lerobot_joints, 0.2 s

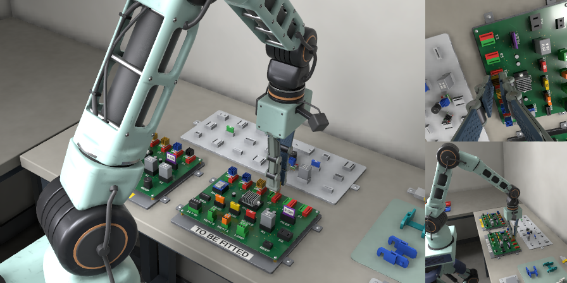R joints 21 21 21 113 -9 48 -89, 465 -27 60, 0 0 -100, -100 -5 0, 13. Torso joints 313. Base. Camera -336 -493 749, 66 51 -55, 63 -78 3
{"j1.pos": 21.0, "j2.pos": 20.6, "j3.pos": 20.5, "j4.pos": 112.8, "j5.pos": -9.3, "j6.pos": 48.0, "j7.pos": -88.5, "grip.pos": 9, "t1.pos": 313.0, "forward.pos": 0.0, "left.pos": 0.0, "turn_left.pos": 0.0}

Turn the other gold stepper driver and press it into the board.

{"j1.pos": 21.0, "j2.pos": 20.7, "j3.pos": 20.4, "j4.pos": 112.7, "j5.pos": -9.3, "j6.pos": 47.9, "j7.pos": -88.4, "grip.pos": 5, "t1.pos": 313.1, "forward.pos": 0.1, "left.pos": -0.2, "turn_left.pos": 0.0}
